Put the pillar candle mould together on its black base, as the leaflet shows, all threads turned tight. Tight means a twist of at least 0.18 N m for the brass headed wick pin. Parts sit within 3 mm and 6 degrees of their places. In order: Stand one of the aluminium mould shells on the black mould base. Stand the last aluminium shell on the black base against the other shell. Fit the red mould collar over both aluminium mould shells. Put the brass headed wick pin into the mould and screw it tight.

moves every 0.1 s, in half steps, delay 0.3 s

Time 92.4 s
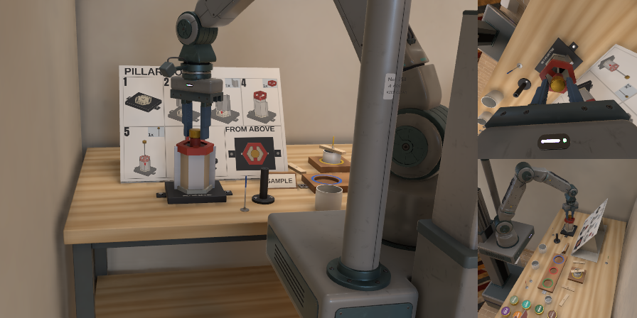C516 R481571532502600499412502547036e538468486

R500500500499420502500
R504500500500450500492e503500502
R504498500500476500500
hold
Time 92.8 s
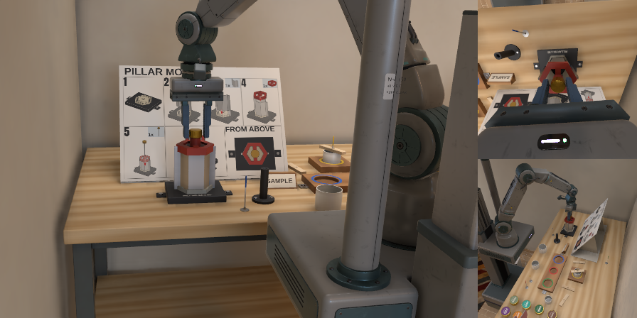C516 R480571532502600499405501467028e542468490

hold
R504500500501546498492
R504500500501592498500
R504500500501610498500
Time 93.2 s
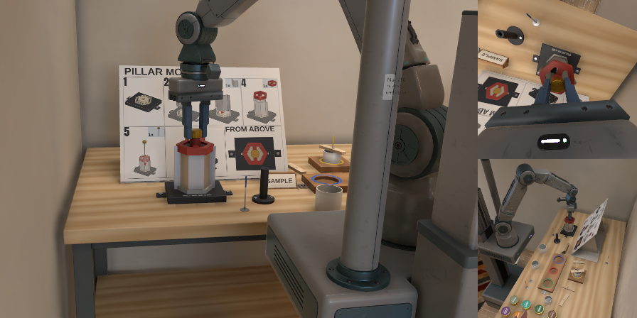C516 R480571532501600499416501446027e542468491

R504500500501610498500
R504500500499610497500
R504500500500610496500
R504500500500612496500e480500476
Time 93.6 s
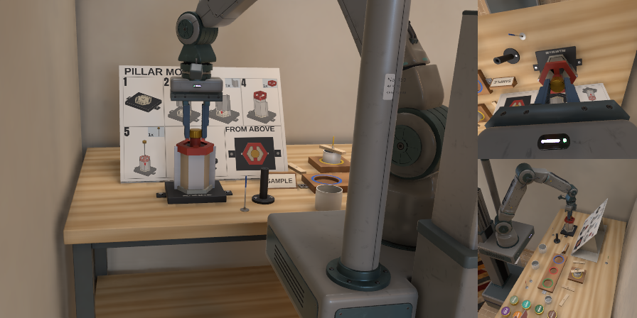C516 R480571532501600499400501495027e541468489

R504500500500612496500
R504500500500612496500
R504500500499610497500
R504500500499610497500
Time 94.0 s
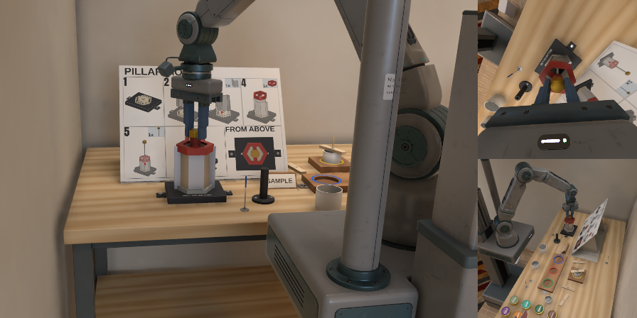C516 R480571532500600499427501569027e538468485

R504500500499610497500
R504500500499612497500
R503500502501612498500e479506478
R503500502501610498500
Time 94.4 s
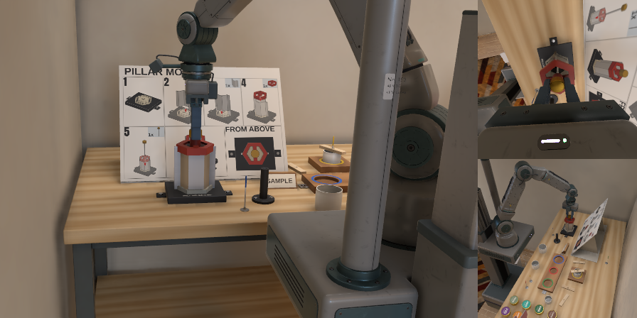C516 R480571532501600499500501600027e535468481

R503500502502610497500
R503500502502610497500
R503500502502610497500
R503500502502610497500
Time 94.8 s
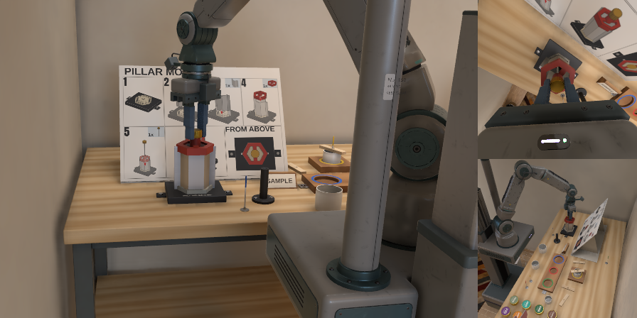C516 R480571532501600499572500569027e531469477

R503500502502610497500e474510473
R505500503502610497500
R505500503502606497500
R505500503501580498500
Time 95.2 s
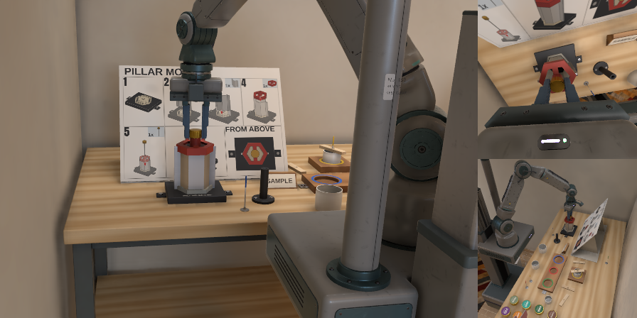C516 R480571532501600499600499495027e528470473

R505500503501554498500
R505500503499540497500
R506500501499538497500
R506500501501538498500
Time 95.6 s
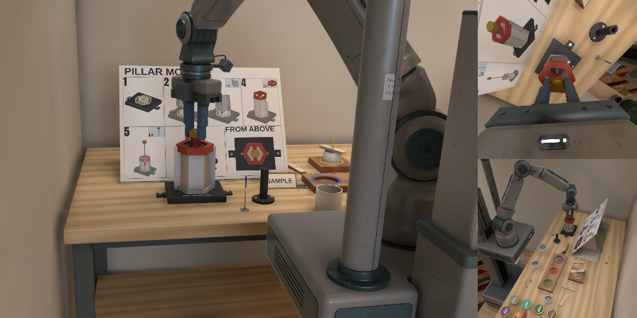C516 R480571532500600499572499431027e523472469

R506500501501542498500
R506500501502566497500e476514481
R506500501502594497500
R506500501502608497500
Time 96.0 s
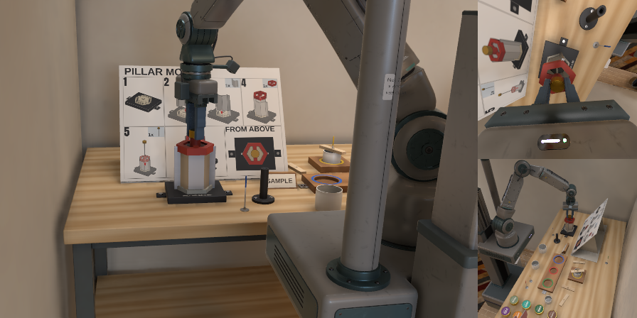C516 R480571532500600499550499413027e522472467

R506500501501600498510
R506500501501554498509
R506500501501498498500
R506500501501444498500e509494508
